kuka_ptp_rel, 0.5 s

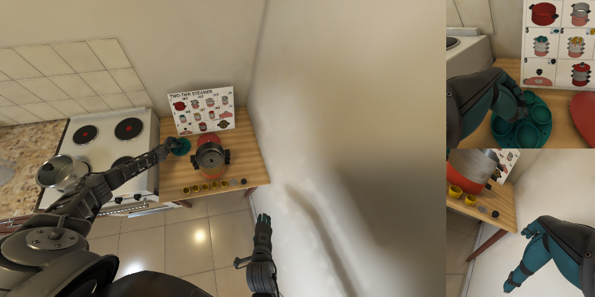R joints -44 15 -27 130 -38 -47 29, 267 -132 978, 16 -15 -98, 97 20 13, 96, tips 15 -12 123, 21 106 124, 4 106 125, -13 107 122. L joints 12 45 -41 56 -16 -15 133, 532 509 845, 45 -31 -84, -57 -82 0, 11, tips 15 -33 124, 21 -59 125, 4 -60 125, -12 -55 122. Torso joints 676. Base. Head 25 63. Camera 217 27 1740, 41 19 -89, 43 -90 0

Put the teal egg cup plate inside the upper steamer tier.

L: PTP_REL {A1 -0.83, A2 2.96, A3 -1.11, A4 5.30, A5 3.12, A6 -2.93, A7 -0.72}
L: GRIP(0.0)
L: SET_index({index_x -0.3, index_y 1.0, index_z -0.8})
L: SET_middle({middle_x -0.2, middle_y 1.1, middle_z -0.2})
